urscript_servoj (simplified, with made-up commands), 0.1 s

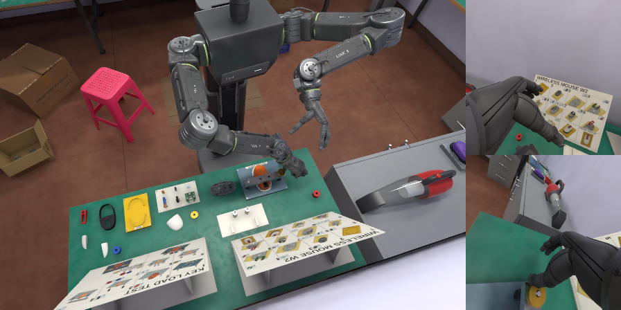R joints 90 14 -122 97 49 -31 58, 475 70 80, 0 0 -100, 59 81 0, 50, tips 16 11 105, 20 73 105, 5 74 105, -8 34 56, -18 33 50. L joints 115 40 -105 133 43 -73 154, 502 37 370, 42 -62 -66, -85 -53 -5, 81, tips 13 10 103, 18 -89 104, 3 -89 105, -11 -90 102, -24 -88 86. Torso joints 785. Base. Camera 823 -335 1028, -46 19 -87, 37 93 0
right: servoj([1.5735, 0.2456, -2.1235, 1.7000, 0.8553, -0.5380, 1.0106])
right: rq_move(97)
right: set_thumb([0.016, 0.011, 0.105])
right: set_index([0.020, 0.073, 0.105])
right: set_middle([0.005, 0.074, 0.105])
right: set_ring([-0.008, 0.034, 0.056])
right: set_little([-0.018, 0.033, 0.050])
left: servoj([2.0073, 0.7008, -1.8364, 2.3151, 0.7513, -1.2713, 2.6803])
left: rq_move(0)
left: set_thumb([0.013, 0.010, 0.103])
left: set_index([0.018, -0.089, 0.104])
left: set_middle([0.003, -0.089, 0.105])
left: set_ring([-0.011, -0.090, 0.102])
left: set_little([-0.024, -0.088, 0.086])
set_torso([0.785])
set_base([0.000, 0.000, 0.0000])

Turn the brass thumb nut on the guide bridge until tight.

right: servoj([1.5780, 0.2351, -2.1323, 1.6708, 0.8826, -0.5157, 0.9854])
right: rq_move(102)
right: set_thumb([0.010, 0.011, 0.105])
set_base([0.000, 0.000, -0.0003])
